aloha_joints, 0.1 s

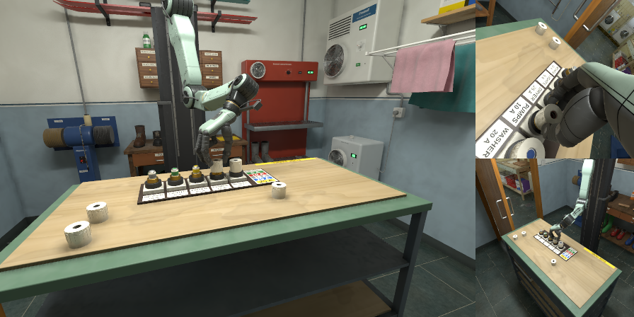R joints -21 10 92 -38 -107 94, 535 41 97, 1 0 -100, 13 -99 0, 33, tips 20 30 148, 30 82 150, 8 83 150, -14 52 68. Torso joints 835. Base. Camera 1236 -121 300, -91 31 -27, 32 95 -2
[-0.368, 0.168, 1.604, -0.664, -1.867, 1.641, 0.29, 0.020, 0.030, 0.148, 0.030, 0.082, 0.150, 0.008, 0.083, 0.150, -0.014, 0.052, 0.068, 0.835, 0.000, 0.000, 0.000]

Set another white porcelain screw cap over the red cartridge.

[-0.357, 0.216, 1.542, -0.640, -1.951, 1.768, 0.16, 0.020, 0.047, 0.144, 0.030, 0.072, 0.148, 0.007, 0.074, 0.147, -0.014, 0.052, 0.068, 0.835, 0.000, 0.000, 0.000]
